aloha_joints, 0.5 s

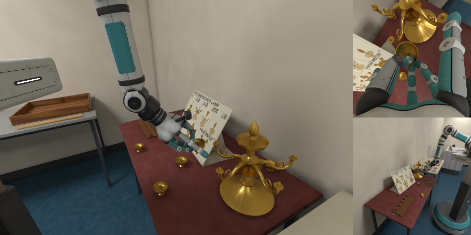R joints -53 58 116 -135 36 -9, 459 364 208, 63 16 -76, -73 -23 -65, 1, tips 0 -8 146, 98 -32 141, 6 6 147, -6 6 147, -90 -29 145. Torso joints 898. Base. Camera 501 -153 544, -15 91 -40, 99 14 -7
[-0.931, 1.012, 2.022, -2.363, 0.624, -0.159, 0.00, 0.000, -0.008, 0.146, 0.098, -0.032, 0.141, 0.006, 0.006, 0.147, -0.006, 0.006, 0.147, -0.090, -0.029, 0.145, 0.898, 0.000, 0.000, 0.000]

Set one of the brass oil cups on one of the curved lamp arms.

[-0.922, 0.986, 1.826, -2.229, 0.440, -0.475, 0.00, 0.000, 0.007, 0.136, 0.100, -0.033, 0.140, -0.004, -0.004, 0.139, 0.005, -0.008, 0.135, -0.090, -0.029, 0.144, 0.898, 0.000, 0.000, 0.000]
